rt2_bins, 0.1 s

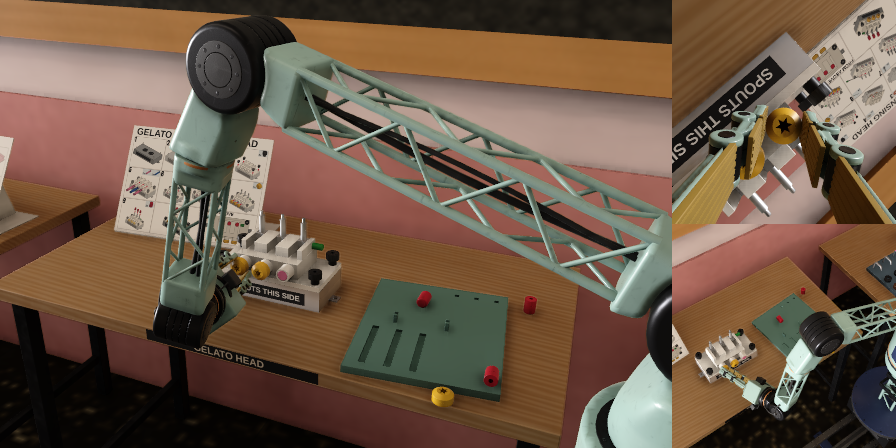R 871 -421 86, 25 -94 -22, 65 -1 76, 38. Base. Camera 205 713 765, 32 -86 -40, -93 -36 2

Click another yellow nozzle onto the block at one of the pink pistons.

0 128 128 128 128 128 128 212 128 128 128
